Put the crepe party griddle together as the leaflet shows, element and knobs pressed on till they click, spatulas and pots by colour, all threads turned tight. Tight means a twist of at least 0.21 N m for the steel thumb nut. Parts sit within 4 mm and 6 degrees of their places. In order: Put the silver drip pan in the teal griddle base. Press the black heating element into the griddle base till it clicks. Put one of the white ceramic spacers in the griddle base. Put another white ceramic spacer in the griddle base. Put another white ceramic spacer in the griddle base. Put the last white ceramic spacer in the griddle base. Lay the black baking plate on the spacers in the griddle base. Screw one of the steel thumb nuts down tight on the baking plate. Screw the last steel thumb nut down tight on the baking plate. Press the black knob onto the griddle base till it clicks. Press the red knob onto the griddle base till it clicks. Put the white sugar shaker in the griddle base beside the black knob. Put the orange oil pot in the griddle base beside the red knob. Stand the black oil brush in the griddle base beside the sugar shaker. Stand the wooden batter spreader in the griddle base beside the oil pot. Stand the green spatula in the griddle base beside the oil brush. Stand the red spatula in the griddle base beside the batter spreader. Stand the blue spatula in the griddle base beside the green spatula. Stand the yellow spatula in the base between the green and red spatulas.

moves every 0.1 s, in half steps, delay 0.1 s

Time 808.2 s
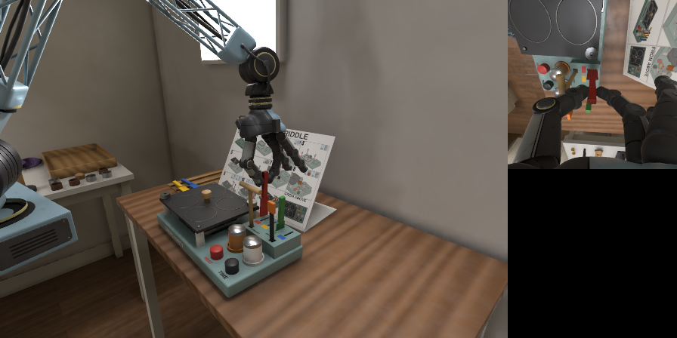C520 R503572432503599488579505560010t500482676i530611667m500516677r470617664e409439413

R500508502
R500508502
R500510498
R500510500
R500506500t500504499m500496499
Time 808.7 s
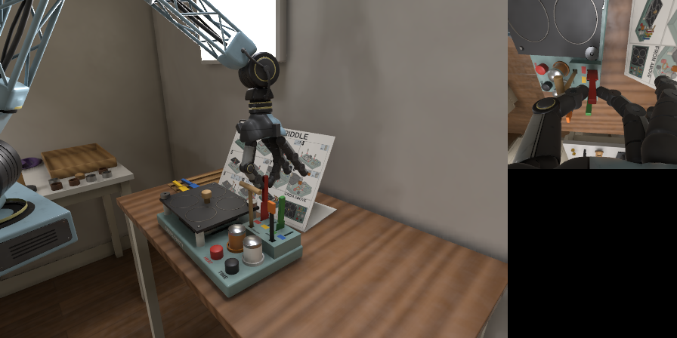C520 R504575432503599488579505561010t500482676i530611667m500516677r470617664e410440413

R500502500
hold
hold
R498506500492502508500
R498512500484504518500
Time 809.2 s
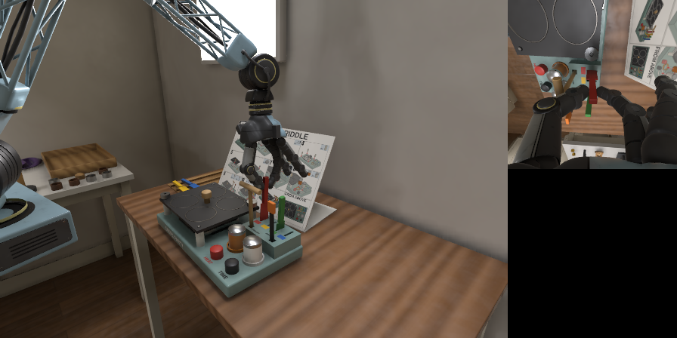C520 R503575432501599486580508560010t500483676i530611667m500516678r470617664e412441415

R502520504475502529500
R504524502471500537500
R504524502471500539500
R502522502473502533500
R500516500484502520500
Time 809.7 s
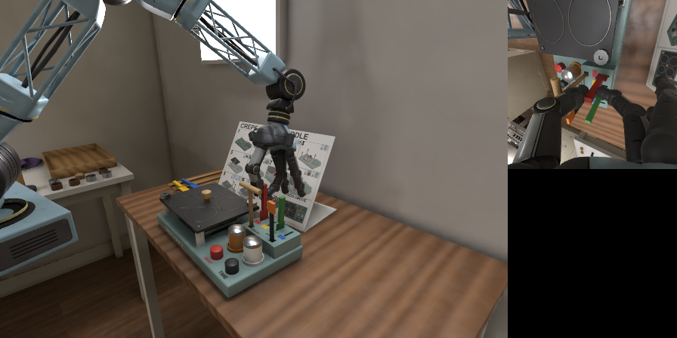C520 R503581432470588462572546552014t500481677i530611667m500518678r470617664e430457427

R498510500494500508500
R498504498
hold
R500502500498500502500
hold
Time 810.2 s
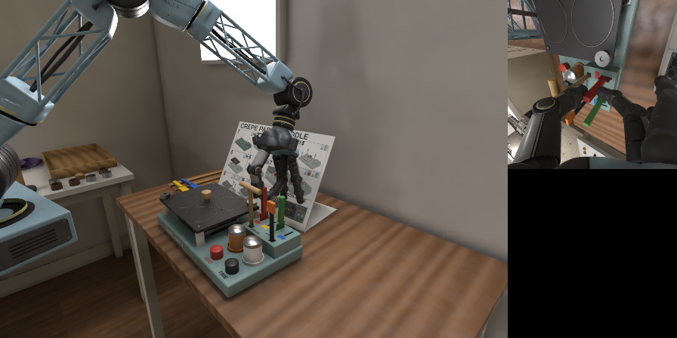C520 R503582432469587461571548551014t500480677i530611667m500518678r470617664e432459428

hold
R500504500t500504498m500496499
Rt500501500m500498500
R502502502t500499500m500501500
hold
R500496500m500502500
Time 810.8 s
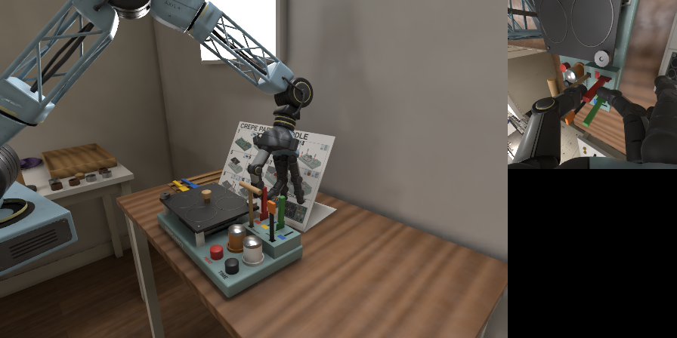C520 R504582433469587461571549551017t500478677i530611667m500518678r470617664e433460429

R500488500t500499499m500502500
R500472500t500497499m500503500
R500458500t500496500m500504500
R504446502i500502499m500503500r500501499
R504446510500498500500t500498500i500507495m500501500r500504497
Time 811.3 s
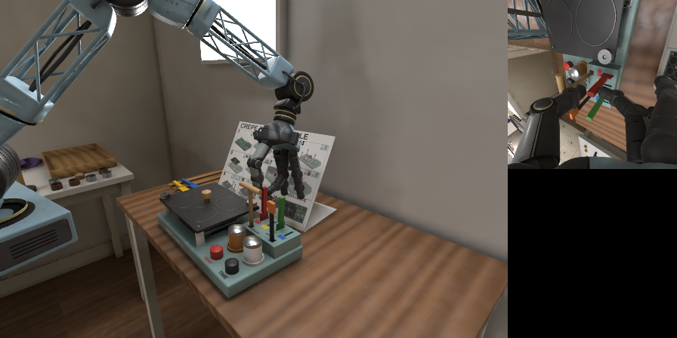C520 R504573433469587461571549551024t500475677i530611667m500522678r470617664e430457428

R487462528502492500500i500510493r500506495
R465482547502484498500t500500499i500510492r500506495
R446502567504468496500t500501499i500507494r500505496
R436514581506452496500i500503497
R432520580508444496500i500505496
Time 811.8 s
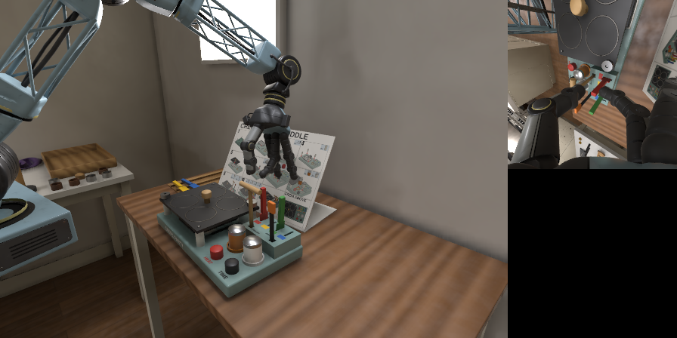C520 R494570447480589458557545568024t500475676i530620661m500523678r470623659e419450431

R438522573510442496500i500505496r500502498
R444522565512440498500i500505496
R447520563512440500500
R449520561512442500500r500503497
R453520557512442500500
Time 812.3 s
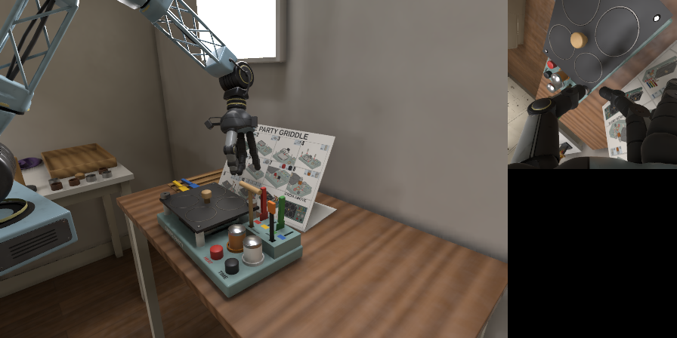C520 R479576465505593463512537592024t500476676i530625657m500522678r470623659e406442431

R455518553512442502500
R455518551512442504500
R457518551512442506500
R459518549510442506500
R459518549510442508500
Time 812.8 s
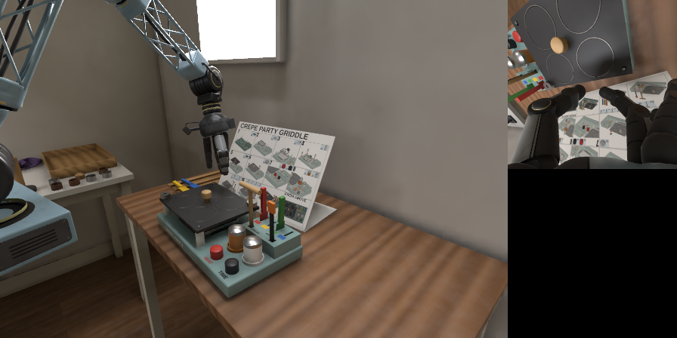C520 R469581478517596477464528589024t500476676i530625657m500522678r470622659e399438428

R459518549510442508500
R461518549508442508500
R461518549506442510500
R459518551506442512500e524506489
R461518549506442512500
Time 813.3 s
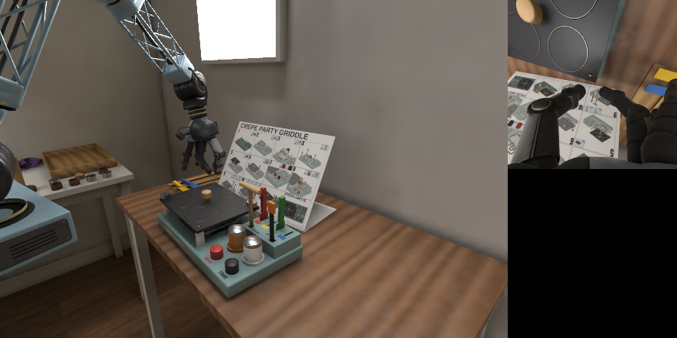C520 R458586493518598493420518557024t500476676i530625657m500522678r470622659e401438426

R461520551504440512500
R459520553502440512500
R459520555502442512500
R457520555500442512500
R455522561498442512500
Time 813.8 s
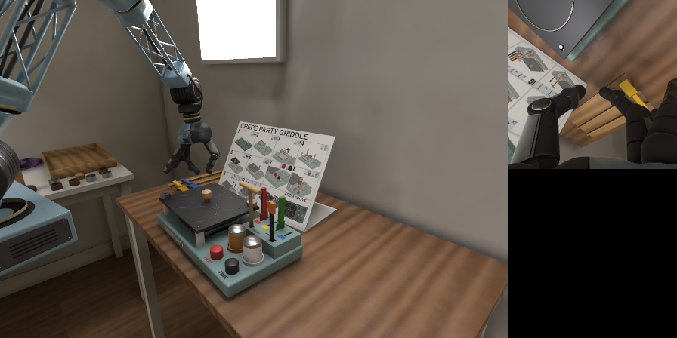C520 R446591507508600502400508506024t500476676i530625657m500522678r470622659e411444427

R453524563498442510500
R450526567496442510500
R446528571496442510500
R442534579494444510500
R440536577494450508500
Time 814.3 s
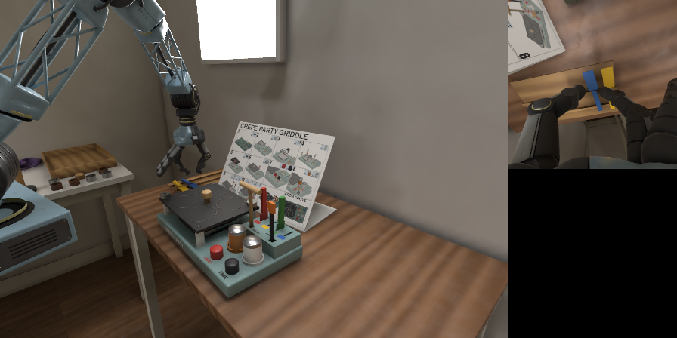C520 R430599528497600498415496447024t500476676i530625657m500522678r470622659e424457439

R453534561496468504500
R471528537500486502500
R482518520502494502500
R490512514502496500500
hold
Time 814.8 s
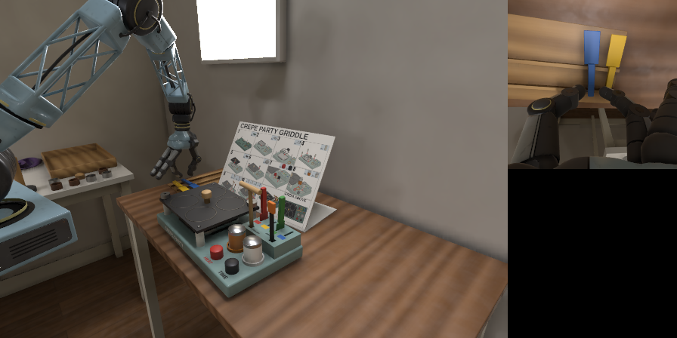C520 R422605538495600496425493434024t500476676i530625657m500522678r470622659e426465450

hold
hold
hold
R502512502
R506522504
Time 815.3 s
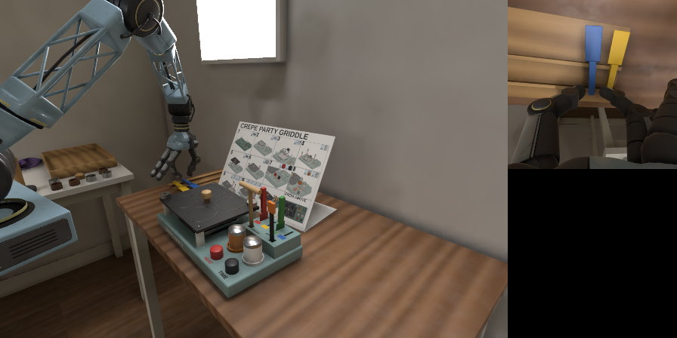C520 R422606538495600496426494434024t500476676i530625657m500522678r470622659e427466450

R506526504
R504520502
R502516502
R504514504
R504510504498498500500
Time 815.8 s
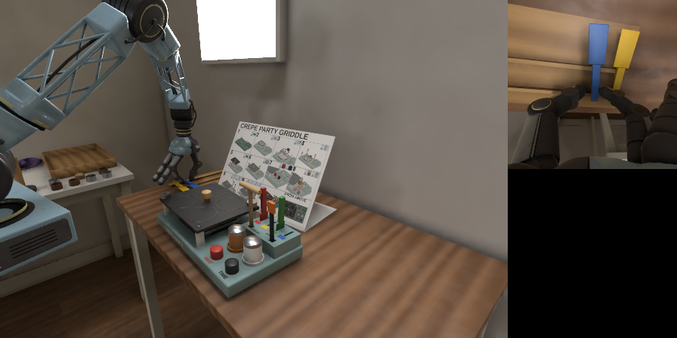C520 R423612539495600496426494434024t500476676i530625657m500522678r470622659e428469453

hold
R500502502500500500500
R500502500
hold
hold
Rt500501500r500502498
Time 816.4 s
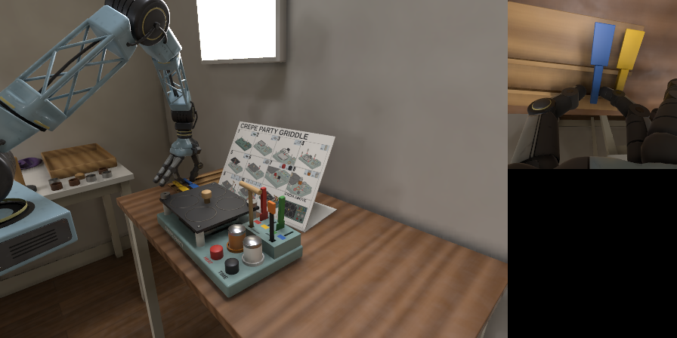C520 R424613539495600495426493433023t500476675i530625657m500522678r470622659e429470453

Rt500504500m500496500
hold
Rt500504500
Rt500504500m500496500
Rt500504500m500496500
Rt500504500m500496500
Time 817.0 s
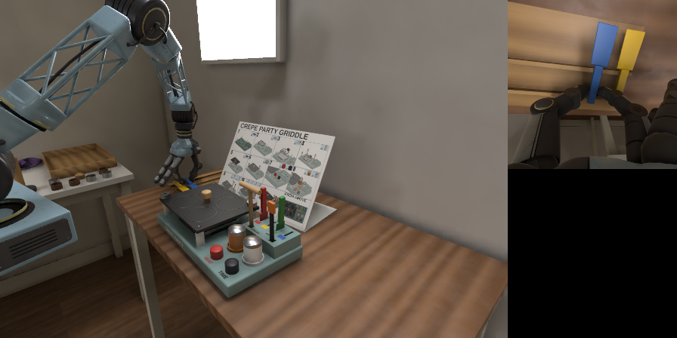C520 R424613539495600495426493433013t500481676i530625657m500518678r470621660e429470453

Rt500499500i500499501m500499500
Rt500499500i500498502r500502498
R498500498i500497503
R494500496t500501500r500501499
R494500494
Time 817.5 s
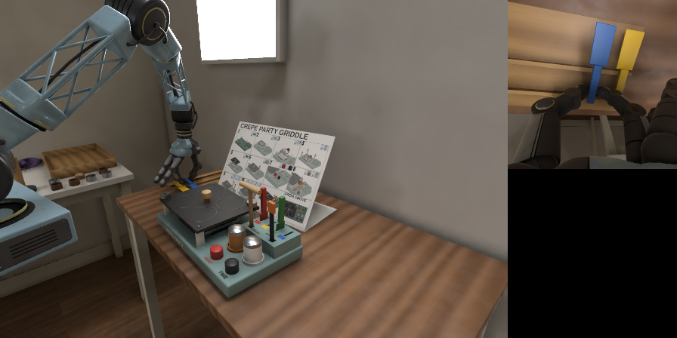C520 R423613539495600495426493433013t500481676i530623659m500517678r470620661e428470453

R494500494m500499500
hold
hold
Rm500498499
hold
hold
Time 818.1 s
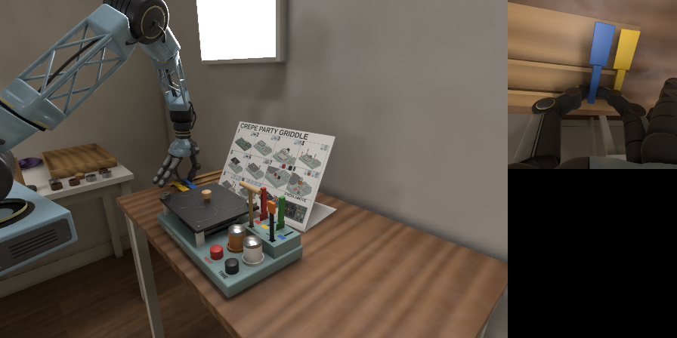C520 R423613538495600495426493433012t500481676i530622659m500517678r470620662e428469453

hold
Rt500501500
R500498500
R500496500
R500490498
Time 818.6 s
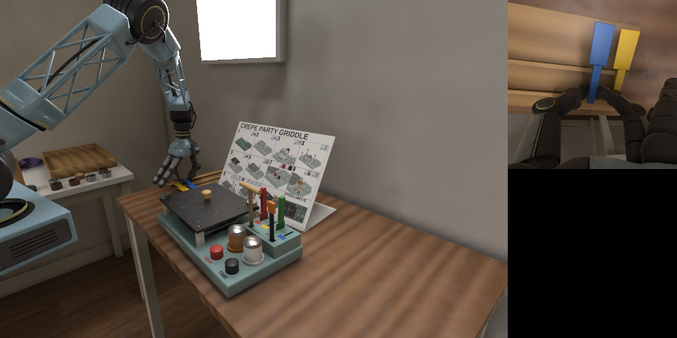C520 R423613538495600495426493433012t500481676i530622659m500517678r470620662e428469453

R502478498
R504454494496500498500
R506434492492500492500m500499500e478472485
R504430494478498481500e464478513
R504436496465496469500e443488549
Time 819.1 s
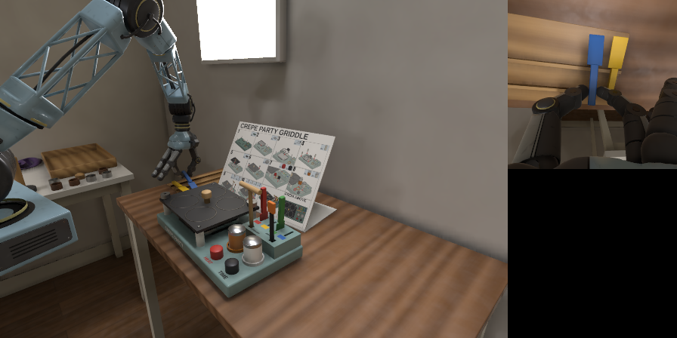C520 R424599536502599488426493433012t500481676i530622659m500517678r470620662e423464451

R504440498459496463500
R506436494455496459500t500502499
R508440494459496461500
R504456498469498469500
R502470496478500479500
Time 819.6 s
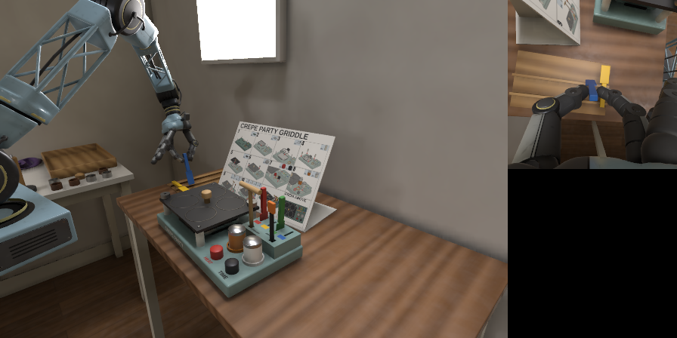C520 R426585535530586458426493433012t500482676i530622659m500517678r470620662e407464467

R502482496486500488500t500501500
R502492498490498492500
R500496500
hold
Rm500498499
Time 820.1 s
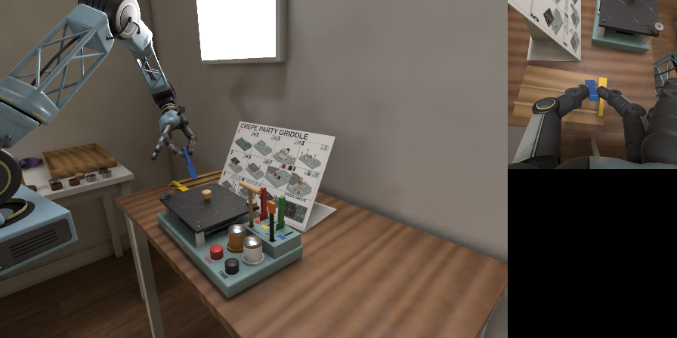C520 R426581534537578450426493433012t500482676i530622659m500517678r470619662e404465470

hold
hold
hold
R502502498
hold
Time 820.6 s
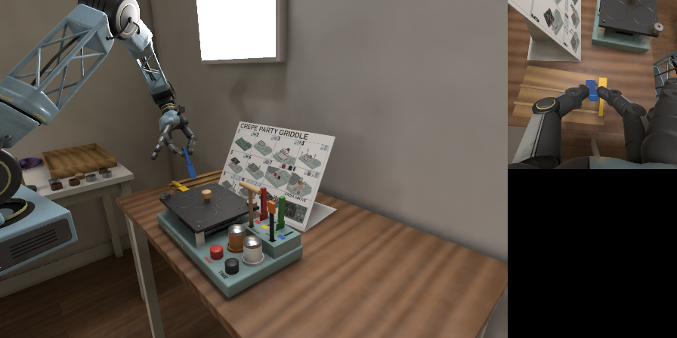C520 R427581534537578450426493433012t500482676i530622659m500517678r470619662e404466470

hold
hold
R500466500504500496500t500502499m500497499
R498430500508498492500t500503499i500498501m500496499r500501499
R496398498512498488500i500497503m500495499r500499500
R500386496514500486500i500497503r500499501
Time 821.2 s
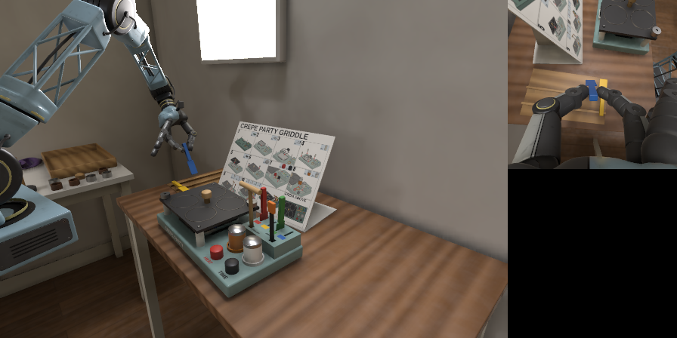C520 R426572534541579454427499432011t500482676i530620661m500517678r470619662e400457464

R504378492518506486500i500494505
R510382482522516487500i500496503r500501499
R535418453522530489500i500498501e484450428
R562460421518542492500
R578488402516550496500r500498501
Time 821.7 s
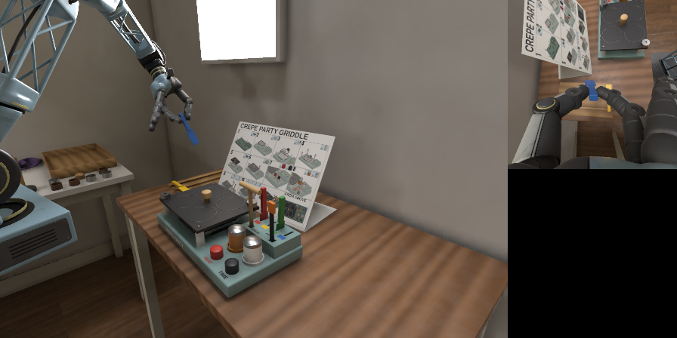C520 R434544524543582461415521451011t500482676i530612668m500516678r470616664e393442445

R578496400516554496500r500497502
R578498400518560496500r500496503
R580498398520564496500r500496503
R580498398522568495500
R578498398524572493500
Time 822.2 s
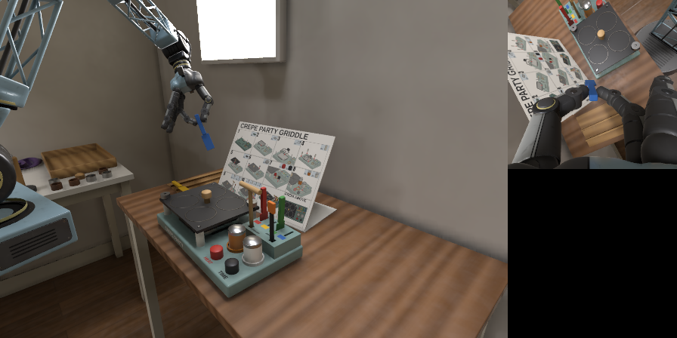C520 R453544499524587458404528502011t500482676i530611668m500516678r470612667e394436429

R578500398522576493500
R578498396522578493500
R580498398524578493500
R578498396522580491500
R576498396522580491500
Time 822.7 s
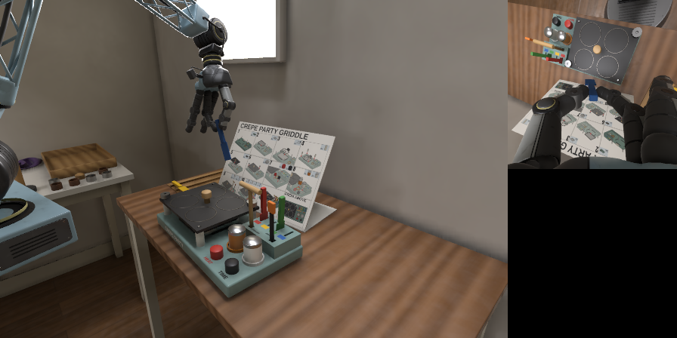C520 R474544471503595469435525571011t500482676i530611668m500516678r470611668e396434416

R576500398522580491500
R576498396520580492500
R576498396518578492500
R576500396518576492500
R574500396518574492500e521506460
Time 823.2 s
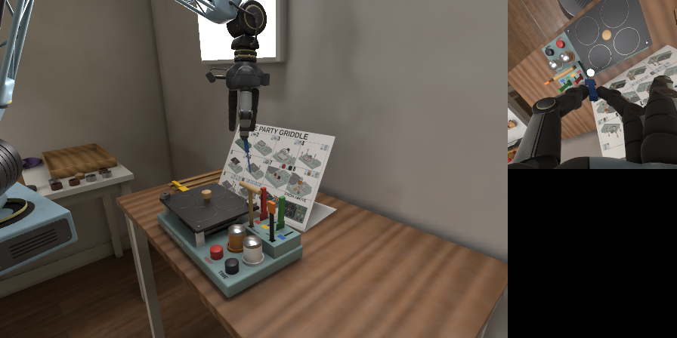C520 R495544444494599490505511599011t500482676i530611668m500516678r470611668e400434407

R574500396516570492500e523508461
R574504398514566492500
R570516404514562494500
R562536413514556500500
R541572445510544508500
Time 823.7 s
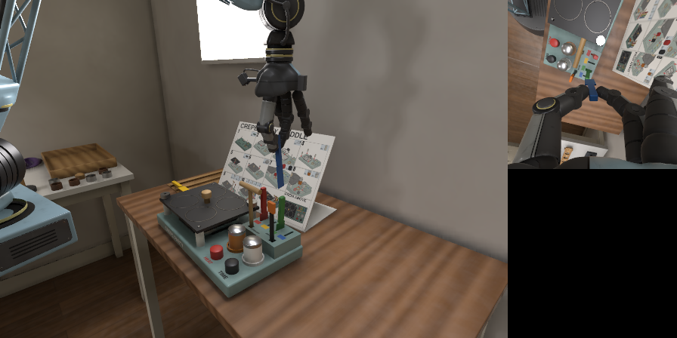C520 R516547414498600509568494573011t500482676i530611668m500516678r470611668e410438398

R516598480508532514500
R502586502504518512500
R498556500502506508500
R498532500502502504500
R500522500500502504500
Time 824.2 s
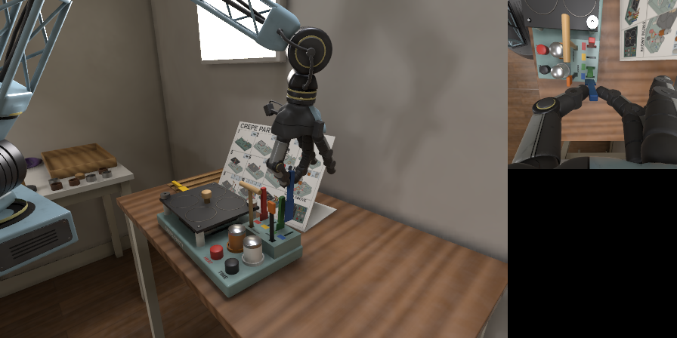C520 R518565412490599514579499561011t500482676i530611668m500516678r470611668e423445397

R500512500
R500508500
hold
hold
hold
